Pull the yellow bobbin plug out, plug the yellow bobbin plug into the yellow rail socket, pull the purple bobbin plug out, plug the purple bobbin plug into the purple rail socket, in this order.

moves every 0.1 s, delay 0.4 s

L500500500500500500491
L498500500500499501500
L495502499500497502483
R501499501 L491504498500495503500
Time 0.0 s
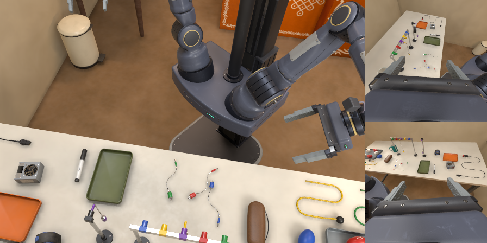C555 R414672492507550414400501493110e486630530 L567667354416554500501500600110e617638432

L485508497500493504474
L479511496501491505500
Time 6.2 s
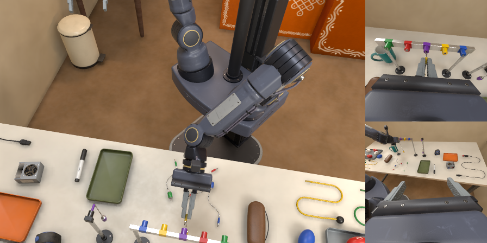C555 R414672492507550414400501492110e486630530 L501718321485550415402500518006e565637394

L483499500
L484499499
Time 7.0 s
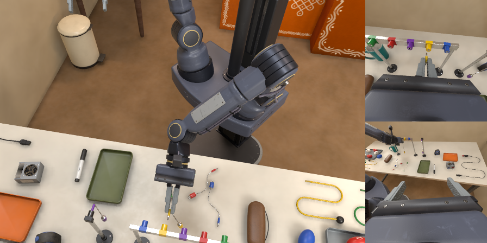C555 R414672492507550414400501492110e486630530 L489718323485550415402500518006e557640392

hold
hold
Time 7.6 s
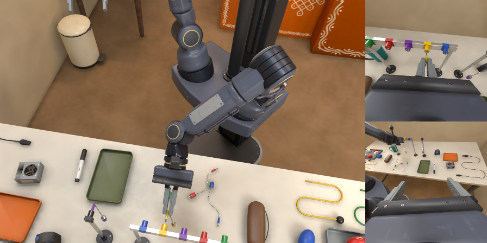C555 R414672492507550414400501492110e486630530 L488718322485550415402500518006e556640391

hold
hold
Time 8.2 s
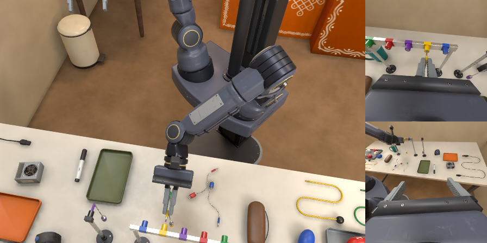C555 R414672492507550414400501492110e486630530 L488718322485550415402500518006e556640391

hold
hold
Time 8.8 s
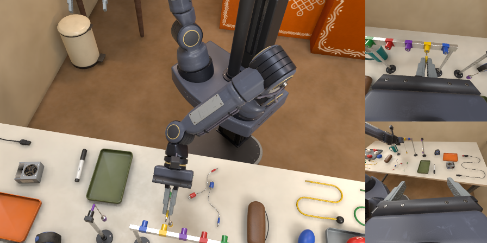C555 R414672492507550414400501492110e486630530 L488718322485550415402500518006e556640391

L501499501501500500500
L501500502503500500500
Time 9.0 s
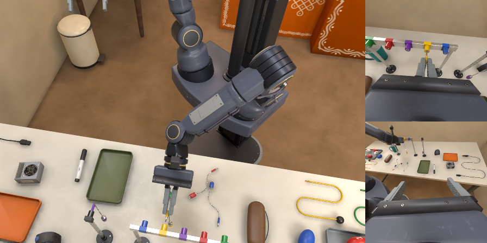C555 R414672492507550414400501492110e486630530 L488718322485550415402500518006e556640391

hold
L501500501
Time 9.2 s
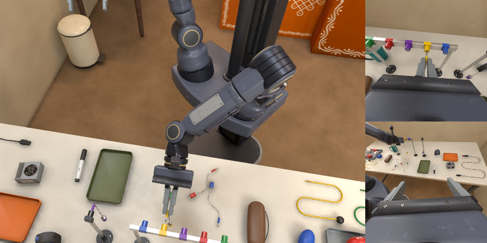C555 R414672492507550414400501492110e486630530 L488718322485550415402500518006e556640391

hold
hold
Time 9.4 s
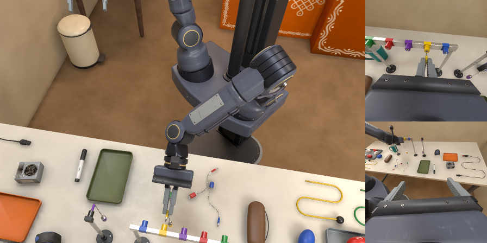C555 R414672492507550414400501492110e486630530 L488718323485551415402500518006e557640391

L501500499
L501500498
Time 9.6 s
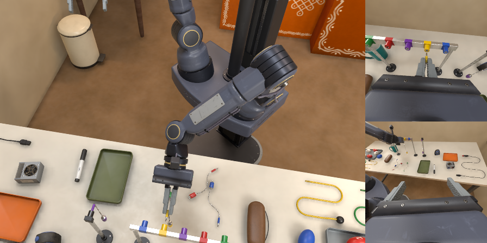C555 R414672492507550414400501492110e486630530 L488718323485552416402500518006e557640391

L500500497
L500499497
L501499496
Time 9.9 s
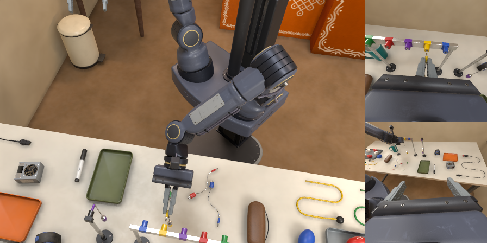C555 R414672492507550414400501492110e486630530 L488719323485552416402500518006e557640391

L501499496
L501500497
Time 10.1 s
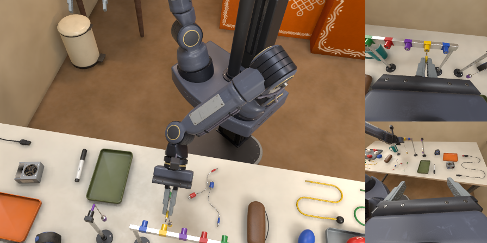C555 R414672492507550414400501492110e486630530 L488719322485552416402500518006e557641391

L500500497
hold
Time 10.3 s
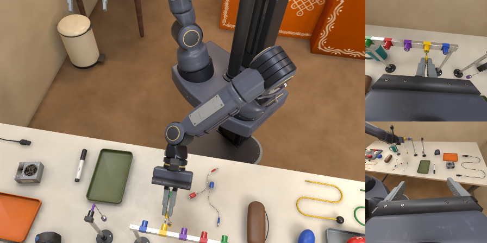C555 R414672492507550414400501492110e486630530 L488719321485552416402500518006e557641391

hold
hold
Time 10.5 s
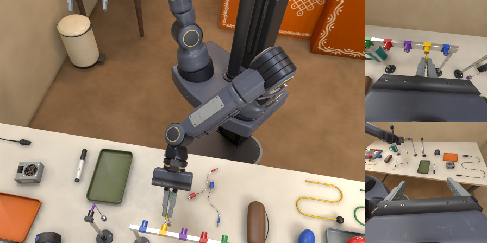C555 R414672492507550414400501492110e486630530 L488719321485552416402500518006e556641391

hold
hold
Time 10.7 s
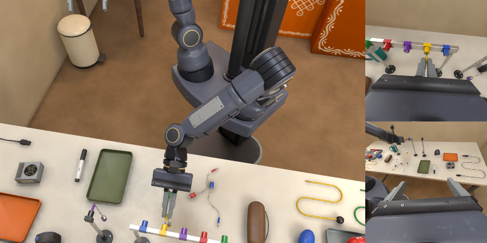C555 R414672492507550414400501492110e486630530 L488719320485552416402500518006e556641390

hold
hold
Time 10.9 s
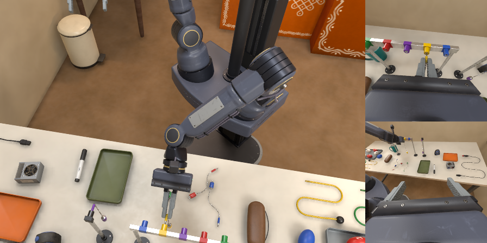C555 R414672492507550414400501492110e486630530 L488719320485552416402500518006e556641390

L501500498
L501500497
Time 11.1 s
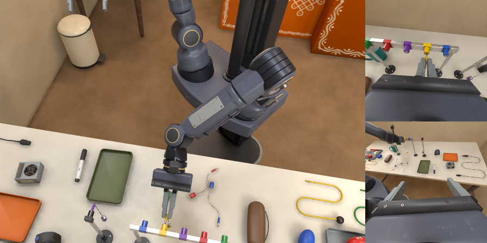C555 R414672492507550414400501492110e486630530 L488719320485552416402500518006e556641390

hold
L501499498
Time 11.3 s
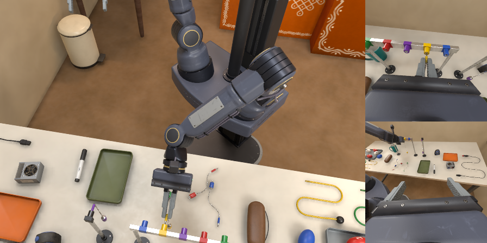C555 R414672492507550414400501492110e486630530 L488719320485552416402500518006e556641390

hold
hold
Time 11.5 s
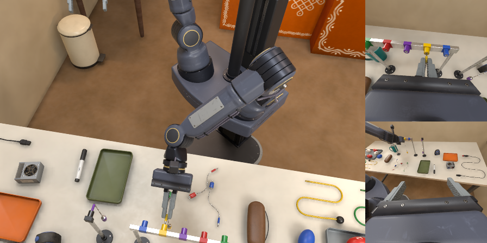C555 R414672492507550414400501492110e486630530 L488719320485552416402500518006e556641390

L501499500501500500500
L501499500503500500500
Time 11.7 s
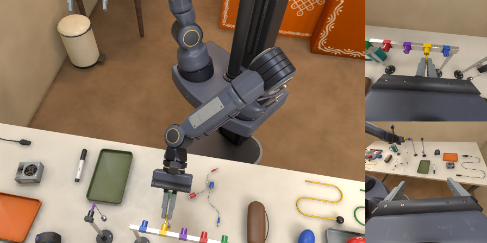C555 R414672492507550414400501492110e486630530 L488719320485552416402500518006e556641390

L501499499503500500500
L501499498502500500500
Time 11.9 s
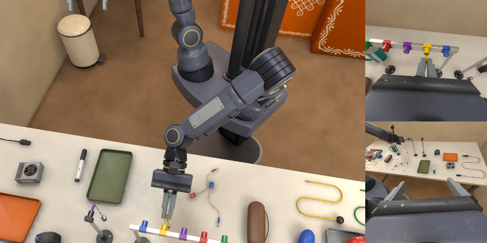C555 R414672492507550414400501492110e486630530 L488719320485552416402500518006e556641390

L501499498501500499500
hold
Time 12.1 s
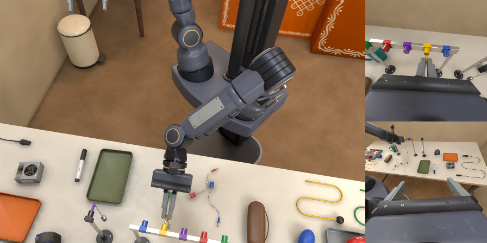C555 R414672492507550414400501492110e486630530 L488719320485553417402500518006e556641390

hold
L500500497
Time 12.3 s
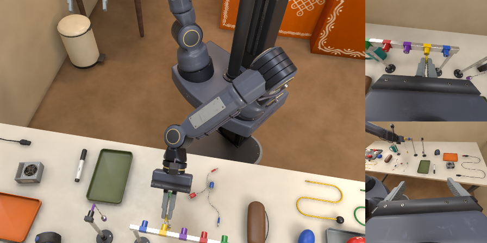C555 R414672492507550414400501492110e486630530 L488719320485555418402500518006e557641390

hold
L500499494
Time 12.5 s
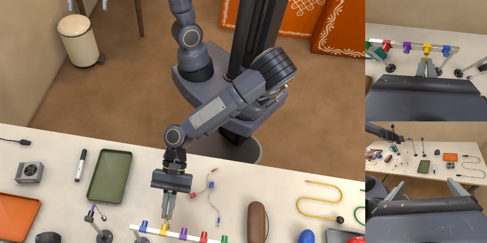C555 R414672492507550414400501492110e486630530 L488719320485556419402500518006e557641390

L500499493
L500499493
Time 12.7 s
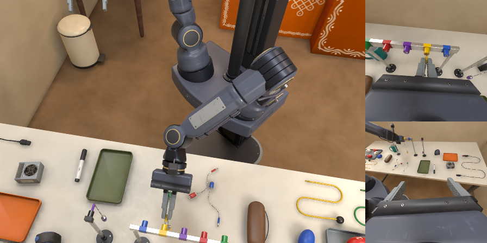C555 R414672492507550414400501492110e486630530 L488719319485556419402500518006e557641390

L500499493
hold
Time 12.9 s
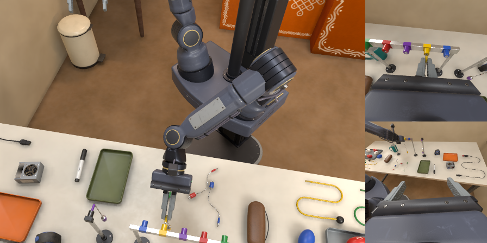C555 R414672492507550414400501492110e486630530 L488719319486556418402501518006e557641390

hold
hold
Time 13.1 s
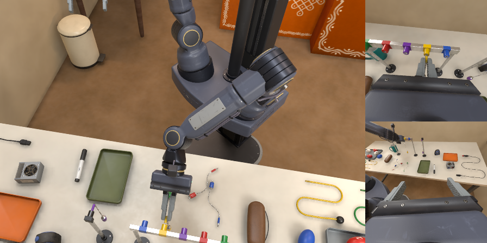C555 R414672492507550414400501492110e486630530 L488719318486557419402500518006e556642390

hold
hold
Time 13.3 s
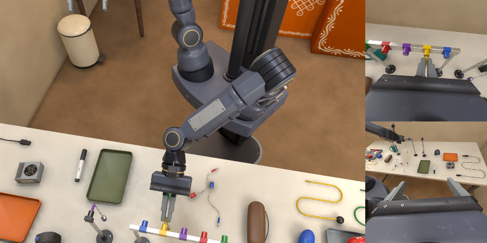C555 R414672492507550414400501492110e486630530 L487719318485556419402500518006e556642389

hold
L501499500
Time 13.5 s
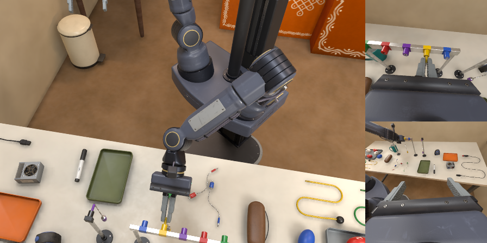C555 R414672492507550414400501492110e486630530 L487719318485556419402500518006e556642389

L501499501
hold
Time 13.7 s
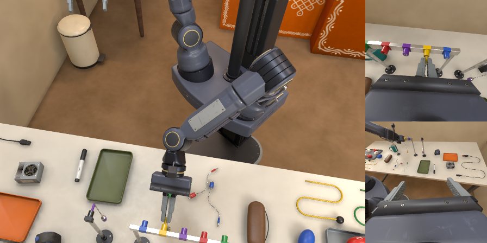C555 R414672492507550414400501492110e486630530 L487719318486556419402500518006e556642389

hold
hold
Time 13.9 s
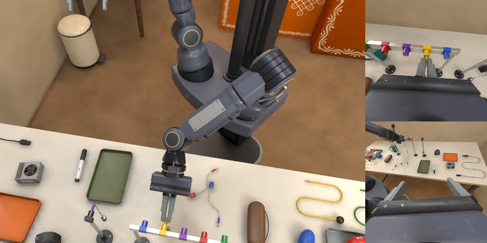C555 R414672492507550414400501492110e486630530 L487719318486556419402500518006e556642389

hold
L501499502
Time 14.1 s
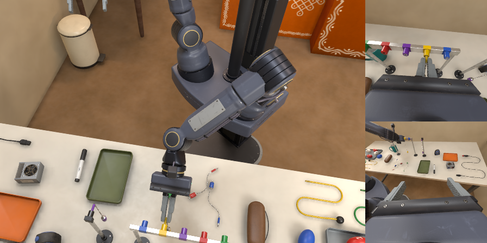C555 R414672491507550414400501492110e486630530 L487719318485556418402500518006e556642389

hold
hold
L501499502500500501518
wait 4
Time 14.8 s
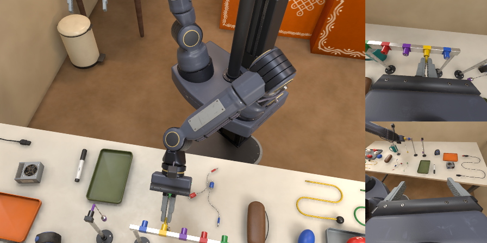C555 R414672492507550414400501492110e486630530 L487719318485556418402500518006e556642390

hold
L502499503
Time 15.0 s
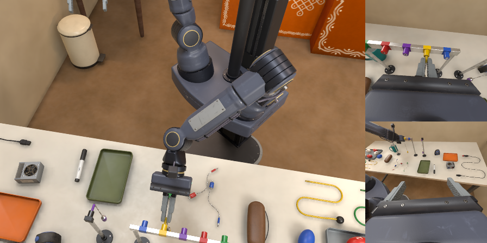C555 R414672492507550414400501492110e486630530 L487719318485556418402500518006e557642390

L503497508
L503494517
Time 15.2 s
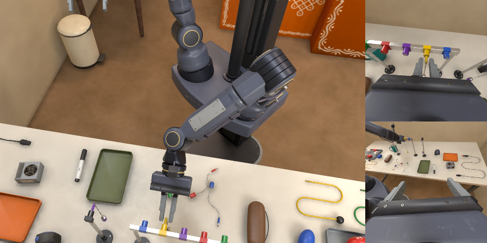C555 R414672492507550414400501492110e486630530 L487719318485556418402500518024e557641390

L502492526
L496491529
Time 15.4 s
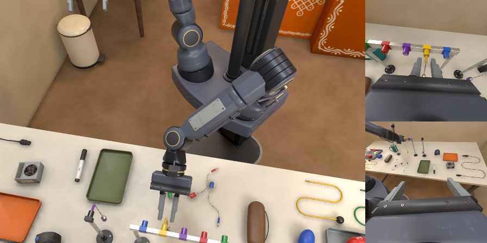C555 R414672492507550414400501492110e486630530 L487719318485556418402500518024e557641390

L487493525
L473495519
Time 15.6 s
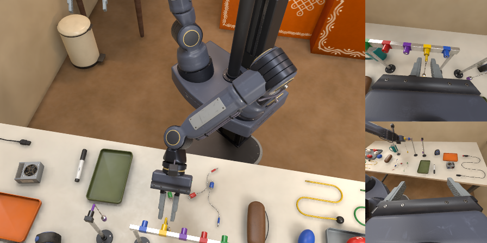C555 R414672492507550414400501492110e486630530 L488718320485556418402500518024e558640391

L459498515499500500500
L451499512498500500500
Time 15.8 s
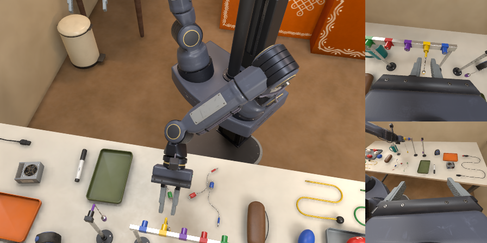C555 R414672492507550414400501492110e486630530 L488716326485556418402500518024e559639393

L447499511498500500500
L446498511498501500500
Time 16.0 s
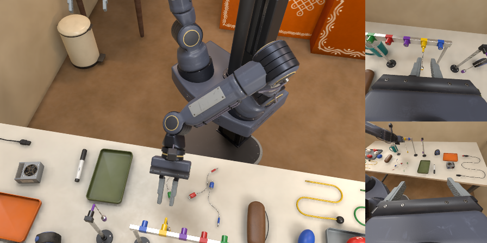C555 R414672492507550414400501492110e486630530 L484715331485556418402499518024e555639394

L445499512497501501500
L448499511497500501500
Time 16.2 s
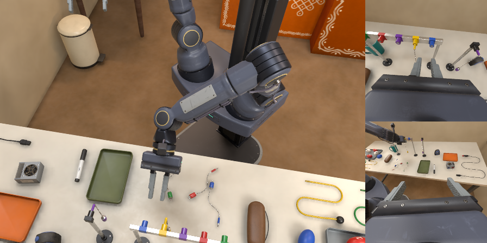C555 R414672492507550414400501493110e486630530 L475715333485555418402500518024e547642393

L454499508497500501500
L464500501
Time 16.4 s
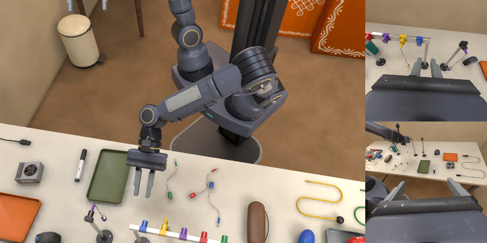C555 R414672491507550414400501493110e486630530 L467715335485554417402500518024e543644393

L473503492
L484503485
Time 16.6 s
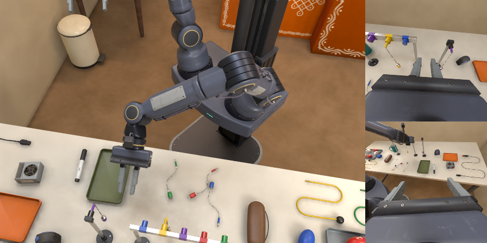C555 R414672492507550414400501493110e486630530 L452715338485552416402500518024e529651395

L492503484
L498502489
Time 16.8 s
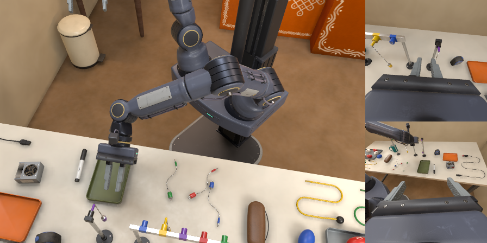C555 R414672492507550414400501493110e486630530 L443715339485551415402500518024e523656396

L500501495
hold
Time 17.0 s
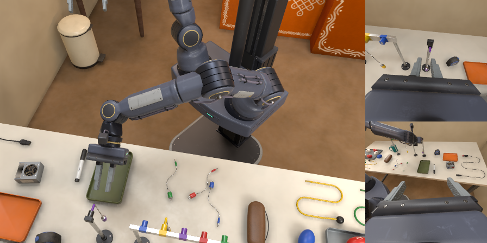C555 R414672492507550414400501493110e486630530 L438716337485551415402500518024e520659395

L501499500499500500500
L502499500
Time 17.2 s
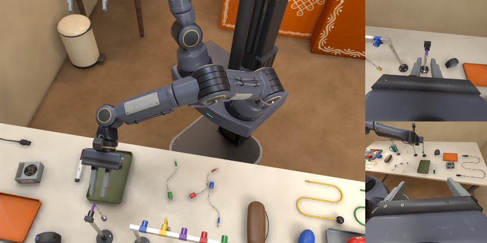C555 R414672492507550414400501493110e486630530 L436716334485551415402500518024e519661395

hold
L502499497
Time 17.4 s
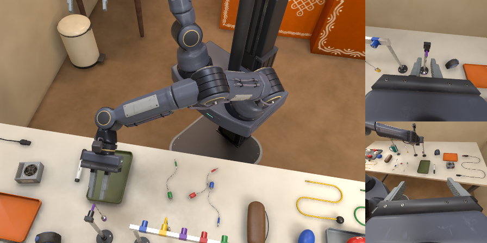C555 R414672492507550414400501492110e486630530 L436717333484551415402500518024e519661394

L500500494
L499501490
